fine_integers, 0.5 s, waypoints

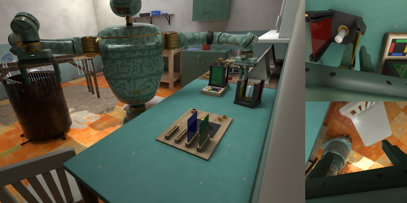R 403 -395 293, 0 0 -100, 0 -100 0, 110. L 268 636 157, 0 0 -100, -86 -51 0, 16. Base. Camera 1161 -57 477, -90 14 -41, 17 98 -6
40309,-39479,29322,31415,-3,-18,11000,26767,63623,15745,27252,-15606,41,1639,0,0,0

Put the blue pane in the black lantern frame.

40341,-39504,29309,31418,-4,-14,11000,32360,55778,19375,27535,-15182,54,3439,12,-15,-3
